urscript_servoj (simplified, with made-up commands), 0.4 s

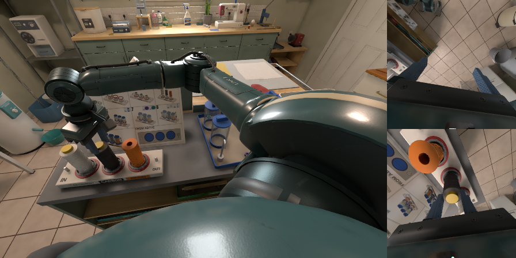R joints 86 23 -85 91 82 -87 32, 501 -47 1041, 12 8 -99, -58 82 0, 40. L joints 140 85 -111 112 -74 115 -150, 330 419 1206, 0 0 -100, 0 100 0, 110. Torso joints 475. Base. Head -45 46. Camera 87 -57 1404, 49 -49 -72, -71 -71 0
right: servoj([1.4980, 0.4045, -1.4831, 1.5860, 1.4249, -1.5106, 0.5632])
right: rq_move(163)
left: servoj([2.4469, 1.4749, -1.9364, 1.9466, -1.2950, 2.0084, -2.6218])
left: rq_move(0)
set_torso([0.475])
set_base([0.000, 0.000, 0.0000])
set_head([-0.7838, 0.7979])

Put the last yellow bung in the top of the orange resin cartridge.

right: servoj([1.5080, 0.4042, -1.4756, 1.5863, 1.4341, -1.5219, 0.5630])
set_head([-0.7823, 0.7979])
